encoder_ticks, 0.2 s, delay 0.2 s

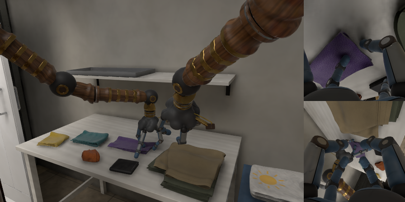R joints 95 87 -136 132 26 -26 -54, 481 -366 230, 54 30 -79, -55 83 -6, 46, tips 0 -33 179, 33 0 179, 0 33 179, -33 0 179. L joints -20 40 -30 45 16 -83 134, 681 -125 20, 0 7 -100, 4 -100 -7, 41, tips 0 30 179, 146 0 157, -1 -31 179, -143 0 160. Torso joints 543. Base. Camera -216 -629 545, 85 45 -25, 46 -89 -3
3124,3042,504,3554,2339,1748,1429,46,0,-33,179,33,0,179,0,33,179,-33,0,179,1815,2499,1712,2555,2226,1103,3568,41,0,30,179,146,0,157,-1,-31,179,-143,0,160,543,0,0,2048

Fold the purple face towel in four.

3124,3043,505,3554,2339,1748,1429,46,0,-33,179,32,0,178,0,33,179,-33,0,179,1819,2494,1714,2556,2227,1103,3568,32,0,22,179,146,0,158,0,-30,178,-146,0,157,543,0,0,2048
